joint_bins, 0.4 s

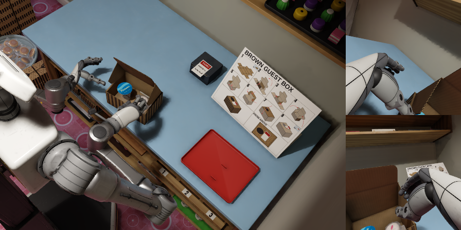R joints 24 36 -79 134 -50 -92 126, 472 -59 1004, 70 46 -55, 71 -54 45, 28, tips 15 29 134, 25 73 135, 6 73 135, -11 73 131. L joints 7 43 -61 131 -46 -79 157, 501 172 960, 78 -49 -38, -54 -84 -3, 104, tips 9 10 133, 25 -110 136, 6 -113 135, -12 -113 131. Torso joints 771. Base. Camera -54 -621 2213, 42 29 -86, 67 -74 8

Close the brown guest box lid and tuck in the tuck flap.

133 64 140 134 126 90 9 69 128 128 128 128 128 128 128 128 128 128 128 128 129 135 174 132 217 164 110 255 128 128 128 128 128 128 128 128 128 128 128 128 129 128 128 128
